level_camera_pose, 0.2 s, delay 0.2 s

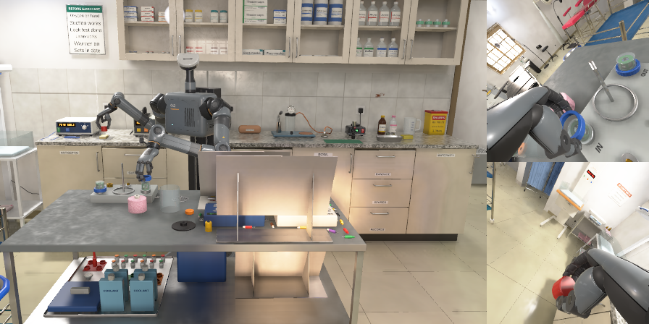R -925 433 2692, 0 100 0, -100 0 2, 32, tips 17 21 123, 26 70 125, 6 69 125, -14 43 57. L -460 536 1867, 1 100 0, 30 -1 95, 50, tips 16 -13 124, 27 -79 125, 6 -79 124, -14 -43 56. Base. Camera 656, 0 24 97, 100 -2 0
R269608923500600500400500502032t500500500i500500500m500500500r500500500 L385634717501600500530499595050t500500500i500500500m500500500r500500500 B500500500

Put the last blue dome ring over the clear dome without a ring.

R269608923500600500400500502018t501514497i500494498m500492497r500499500 L385638716501600500530499595035t501483498i501508499m499509498
